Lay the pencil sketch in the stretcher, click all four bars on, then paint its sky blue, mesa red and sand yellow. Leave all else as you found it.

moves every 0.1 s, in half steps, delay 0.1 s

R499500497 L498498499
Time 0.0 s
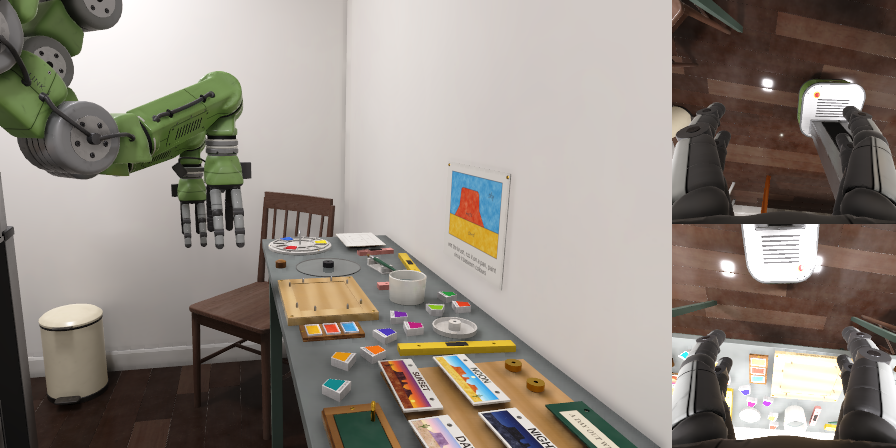C511 R446554488500600500467500594126t518426647i518574647m482574647r482426647e409507422 L408574568500600500533500406126t518574647i518426647m482426647r482574647e369518502

hold
Le500506500
R500498500 L501500498
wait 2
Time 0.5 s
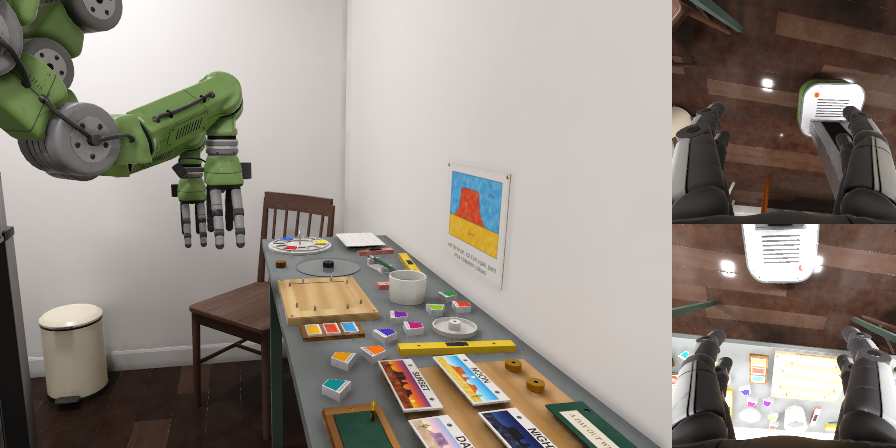C511 R446554488500600500467500594126t518426647i518574647m482574647r482426647e409507422 L408574568500600500533500406126t518574647i518426647m482426647r482574647e369519502

hold
B501502499
B505508495
R498500499 B510518489
B515528483
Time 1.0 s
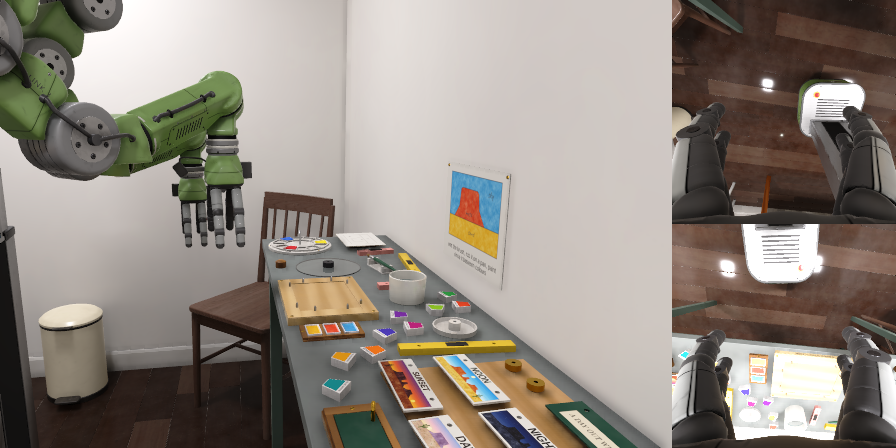C511 R446554488500600500467500594126t518426647i518574647m482574647r482426647e410507423 L409574568500600500533500406126t518574647i518426647m482426647r482574647e369519503

B520537478
B525544474
B529551471
B531555468
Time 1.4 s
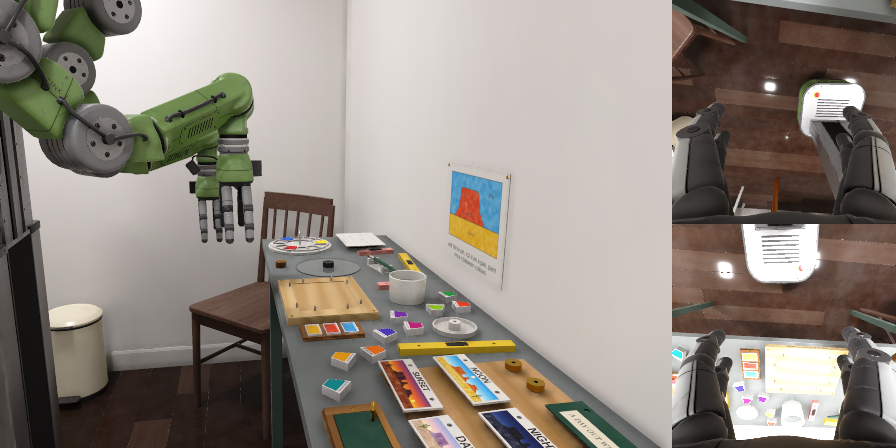C511 R450554500500600500473500596126t518426647i518574647m482574647r482426647e410507437 L418574582500600500527500404126t518574647i518426647m482426647r482574647e375519519

B533558465
B534559463
B534560464
B533559465
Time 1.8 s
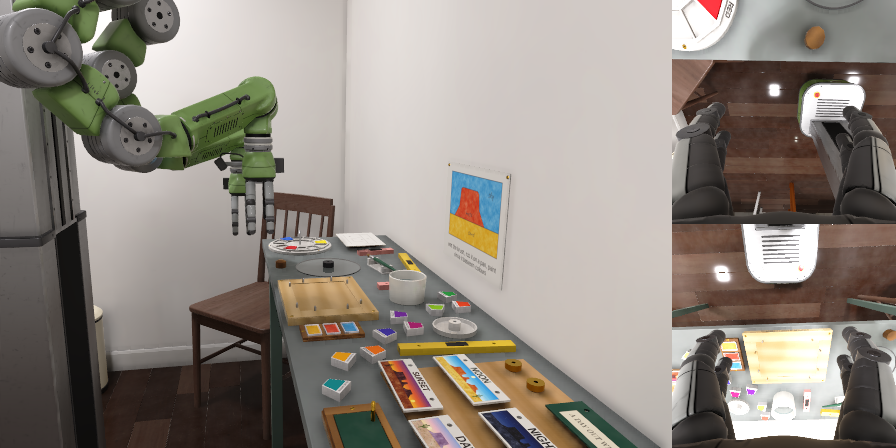C511 R460554519500600500483500598126t518426647i518574647m482574647r482426647e413507460 L436574604500600500517500402126t518574647i518426647m482426647r482574647e386519546

B532556467
B529551469
B525545473
B521537477
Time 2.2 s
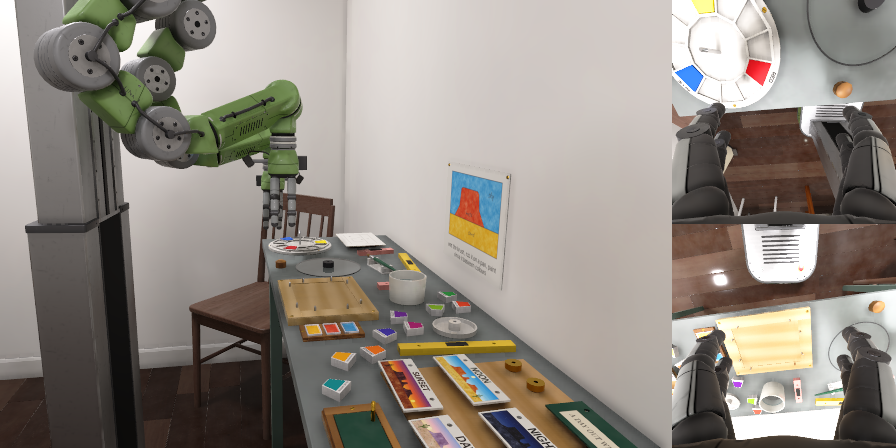C511 R471554538500600500492500600126t518426647i518574647m482574647r482426647e418507483 L455575624500600500508500400126t518574647i518426647m482426647r482574647e400519570

B516529483
B511520488
B505511494
hold
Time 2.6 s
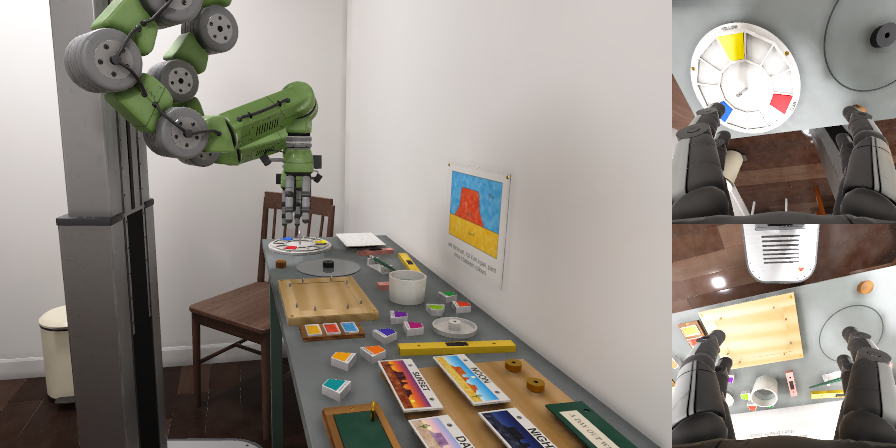C511 R478554547500600500498500600126t518426647i518574647m482574647r482426647e422507495 L467574634500600500502500400126t518574647i518426647m482426647r482574647e408519583

hold
hold
hold
hold
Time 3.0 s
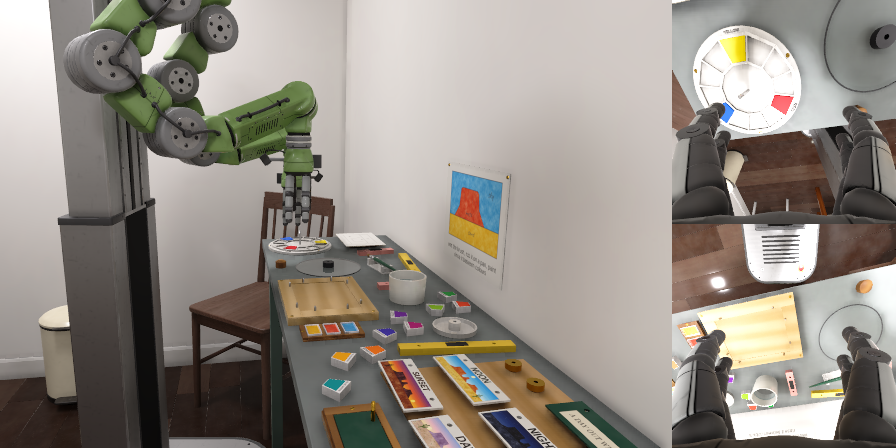C511 R477554546500600500498500600126t518426647i518574647m482574647r482426647e422507495 L466574634500600500502500400126t518574647i518426647m482426647r482574647e408519584

hold
hold
R498498499e502504501 L498498499e500508500
R497498497e502510501 Le502514501
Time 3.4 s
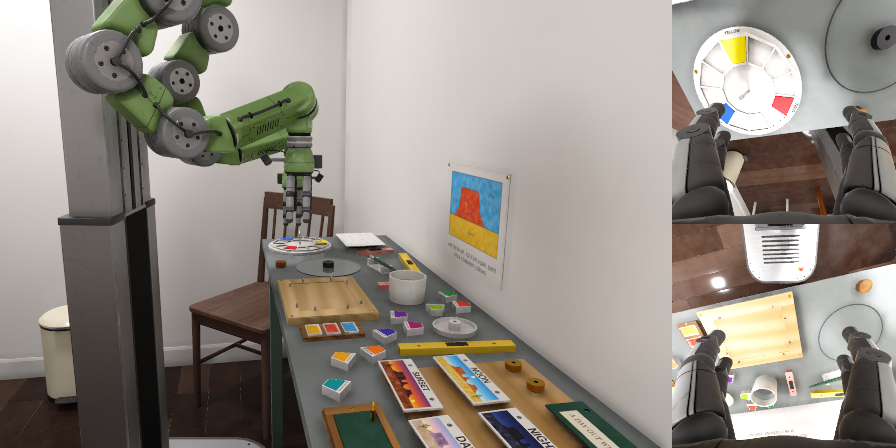C511 R478554547500600500498500600126t518426647i518574647m482574647r482426647e422507496 L467574634500600500502500400126t518574647i518426647m482426647r482574647e409519584

R497500497e503512503 L497498497e501516503
Re501508503 Le501512503
hold
hold
